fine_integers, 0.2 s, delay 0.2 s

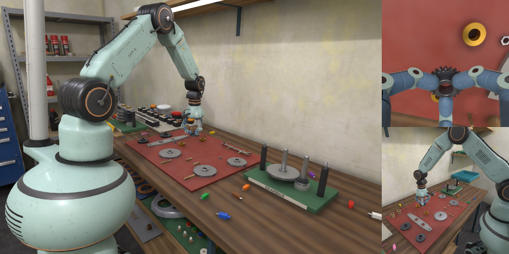R 512 15 866, 1 0 -100, 46 89 0, 21, tips 0 -17 131, 17 8 132, -16 10 131. Base. Camera -362 -630 1246, 76 58 -30, 61 -79 1
51247,1456,86618,7476,30440,-7,2064,0,-1750,13136,1680,836,13152,-1587,988,13131,0,0,0

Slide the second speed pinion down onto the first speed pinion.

49293,-7466,90416,8239,30288,-50,585,0,503,11188,-1420,-763,9751,1312,-812,9831,-6,-8,1
